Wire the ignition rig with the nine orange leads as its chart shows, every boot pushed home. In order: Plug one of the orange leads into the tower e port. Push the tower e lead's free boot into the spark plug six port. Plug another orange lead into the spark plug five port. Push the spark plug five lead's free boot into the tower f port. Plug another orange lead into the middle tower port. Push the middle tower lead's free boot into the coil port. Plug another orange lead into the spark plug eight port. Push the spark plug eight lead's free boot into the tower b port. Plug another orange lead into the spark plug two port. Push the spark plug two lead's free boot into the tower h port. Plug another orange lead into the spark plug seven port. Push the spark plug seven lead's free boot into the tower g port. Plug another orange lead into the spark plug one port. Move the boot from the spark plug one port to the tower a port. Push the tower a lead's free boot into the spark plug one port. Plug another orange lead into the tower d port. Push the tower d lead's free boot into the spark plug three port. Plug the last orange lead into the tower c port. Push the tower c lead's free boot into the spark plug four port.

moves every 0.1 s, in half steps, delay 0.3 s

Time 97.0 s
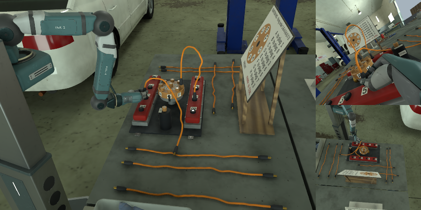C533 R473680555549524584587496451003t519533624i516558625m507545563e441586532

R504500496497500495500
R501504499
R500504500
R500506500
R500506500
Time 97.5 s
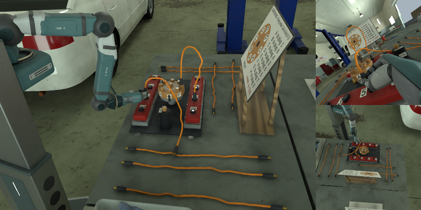C533 R474680554550524583586492450003t518534624i516558625m507545563e441587531

hold
R500504500
R500506500
R500506500
R500506500
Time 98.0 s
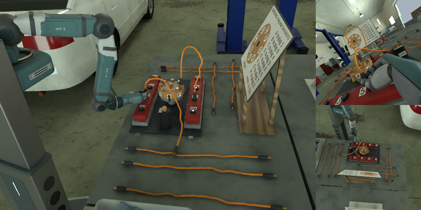C533 R474682554550524583586492450003t517534624i516558625m507545563e441588531

hold
hold
hold
hold
R500506500t499530487
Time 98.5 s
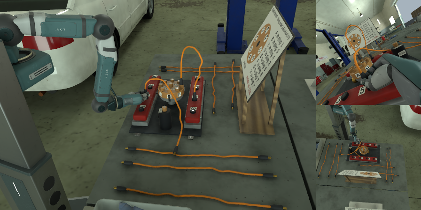C533 R473682554550524583586492450003t517534624i516558625m507545563e440589531

R500512500t499529487i506470484
R499514501t498528488i505471485
R499512501
R497512500i505472486
R497514500t497527489
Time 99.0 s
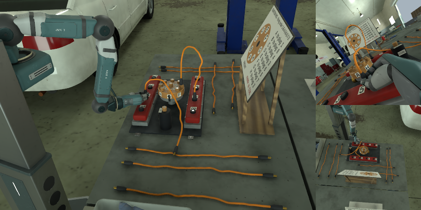C533 R473683554550524583586491450003t518534624i516558625m507545563e440590531

R500516500
R500518500
hold
hold
hold
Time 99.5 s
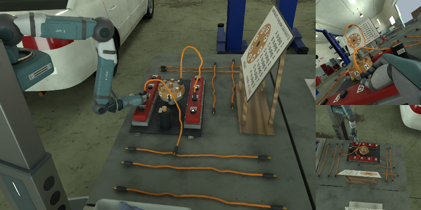C533 R473685554550523583586491451003t518533624i517558625m507545563e440592531

hold
hold
hold
hold
hold
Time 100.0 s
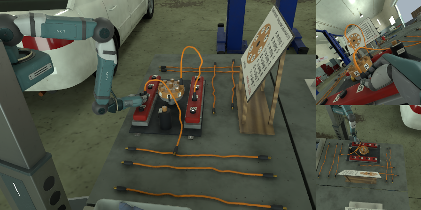C533 R473685554550523583586491451003t518534624i517558625m507545563e440592531

hold
hold
hold
R499504501t497520493i503479491
R499498501t499507498i501492498
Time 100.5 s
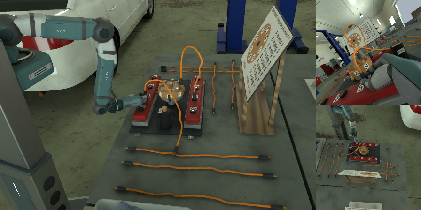C533 R473685554550523583586491451003t518534624i517558625m507545563e440592531

Rt500499500i500501500
Rt501497500i500503500
R500500500t501495500i500504500
Rt499492500i499508499m500499505
Rt498495500m500499506
